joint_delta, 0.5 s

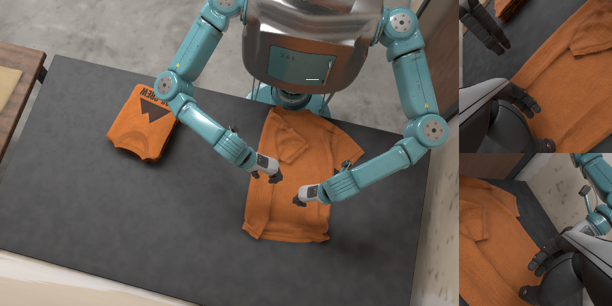R joints 67 27 -58 96 80 -74 -41, 494 -44 142, 17 1 -98, -8 100 0, 27, tips 15 26 124, 21 68 126, 4 68 125. L joints 81 30 -79 84 84 -72 -37, 528 125 93, 6 30 -95, -7 95 30, 47, tips 15 -17 125, 21 -78 126, 4 -80 125. Torso joints 308. Base. Camera 876 -43 1528, -30 -8 -95, -21 98 -2

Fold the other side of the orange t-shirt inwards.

R501399430558399509685519t500491500i500510500m500510500 L488505526440543509417499t500500500i500500499m500502500 B500500500
